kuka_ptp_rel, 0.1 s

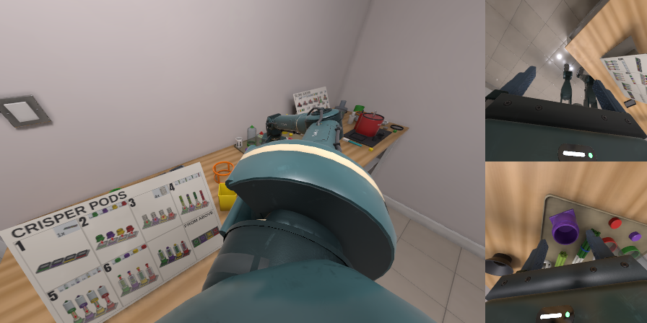R joints 99 102 -123 54 -86 62 -133, 167 -805 79, -1 -19 -98, 100 -5 0, 74. L joints 129 42 -111 89 118 -97 43, 473 236 385, 0 0 -100, 0 -100 0, 110. Torso joints 426. Base. Head -69 37. Camera 61 -81 569, 29 -75 -60, -93 -36 0

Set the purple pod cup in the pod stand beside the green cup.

R: PTP_REL {A1 0.28, A2 -0.94, A3 -2.04, A4 -1.50, A5 1.85, A6 -1.06, A7 -0.88}
L: PTP_REL {A1 -0.02, A2 -0.05, A3 0.00, A4 -0.04, A5 0.00, A6 0.00, A7 0.00}
